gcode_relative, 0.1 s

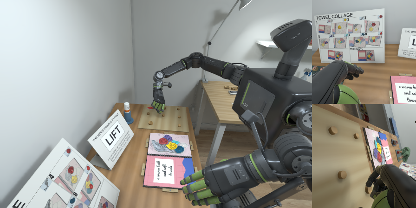R 509 -282 895, 41 13 -91, -33 94 -2, 27, tips 16 18 107, 16 75 108, 7 43 74, -10 40 66, -22 39 60. L 449 297 1059, 11 -46 -88, -97 -25 0, 96, tips 15 12 123, 21 -106 124, 4 -106 125, -13 -107 122, -28 -104 102. Base. Camera 623 543 1454, -12 -85 -52, -99 12 3

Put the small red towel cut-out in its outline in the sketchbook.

T1 G91 G1 X6.3 Y-22.7 Z-3.3 A0.4 B0.3 C-1.9 S26.5
